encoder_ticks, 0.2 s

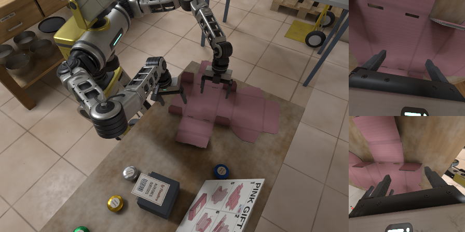R joints 106 39 -105 129 -99 75 -7, 372 -104 103, 27 5 -96, -95 -14 -27, 90. L joints 102 15 -118 71 -59 60 -47, 530 26 58, 0 -27 -96, 100 -4 2, 106. Torso joints 383. Base. Camera 552 -661 846, -17 54 -82, 96 27 -2
3259,2495,849,3520,919,2904,1970,90,3203,2216,710,2854,1374,2726,1510,106,383,0,0,2048

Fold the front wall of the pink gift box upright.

3259,2484,849,3520,924,2931,2052,90,3189,2199,701,2840,1372,2714,1553,106,383,0,0,2048
